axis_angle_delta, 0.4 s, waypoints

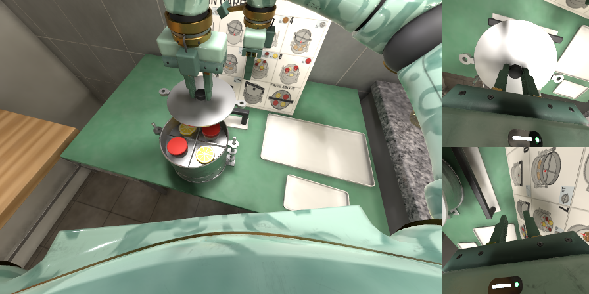R 561 -121 146, -1 0 -100, 96 -27 0, 34. L 436 21 185, 0 0 -100, -28 -96 0, 27. Base. Camera 158 -5 436, 46 -4 -89, -8 -100 0

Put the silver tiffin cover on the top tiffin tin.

right position: 0.0 0.0 0.0
left position: -3.0 0.8 0.7; gripper: 1.6
base: 0.0 0.0 0.0
